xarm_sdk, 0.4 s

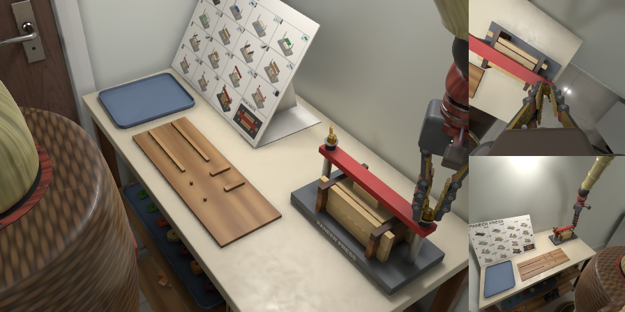R 642 -148 162, 1 0 -100, 68 -73 0, 16. Camera 140 -510 732, 32 69 -66, 91 -42 0
arm.set_servo_cartesian([641.7, -148.3, 162.3, 180.0, -0.4, 42.9])
arm.set_gripper_position(101)

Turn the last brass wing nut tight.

arm.set_servo_cartesian([640.8, -149.3, 162.3, 180.4, -0.1, -9.7])
arm.set_gripper_position(63)
